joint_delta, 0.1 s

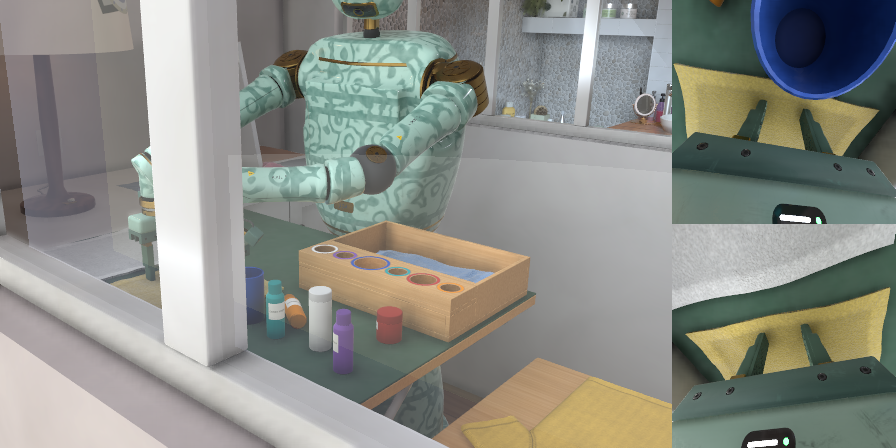R joints 73 7 -67 50 95 -109 -14, 591 -90 16, 0 0 -100, -100 4 0, 47. L joints 71 4 -58 46 88 -112 -22, 600 96 15, 0 0 -100, 100 -4 0, 47. Torso joints 347. Base. Camera 1324 1026 517, -71 -64 -30, -67 74 1

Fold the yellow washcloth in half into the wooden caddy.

R499492500481492511485497 L498494498482490516484497 B500500500
